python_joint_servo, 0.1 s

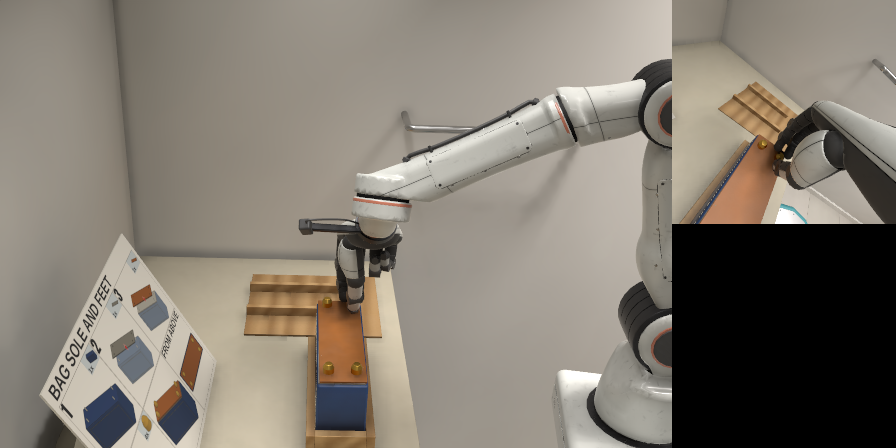R joints -4 5 115 -63 73 82, 556 -92 141, 0 0 -100, 23 -97 0, 12, tips 21 51 175, 34 85 177, 8 81 175, -13 57 86, -30 57 77. Torso joints 435. Base. Camera 431 1059 862, 12 -89 -45, -99 -16 4
arm.servo_j([-0.073, 0.085, 1.999, -1.096, 1.269, 1.427])
arm.gripper.move(0.012)
arm.move_thumb(0.021, 0.051, 0.175)
arm.move_index(0.034, 0.085, 0.177)
arm.move_middle(0.008, 0.081, 0.175)
arm.move_ring(-0.013, 0.057, 0.086)
arm.move_little(-0.030, 0.057, 0.077)
torso.move(0.435)
base.move(0.000, 0.000, 0.000)

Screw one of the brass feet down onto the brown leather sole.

arm.servo_j([-0.003, -0.050, 2.152, -1.007, 0.895, 1.190])
arm.gripper.move(0.014)
arm.move_thumb(0.021, 0.048, 0.176)
arm.move_index(0.034, 0.082, 0.178)
arm.move_middle(0.009, 0.085, 0.177)
arm.move_ring(-0.014, 0.057, 0.094)
arm.move_little(-0.030, 0.055, 0.084)
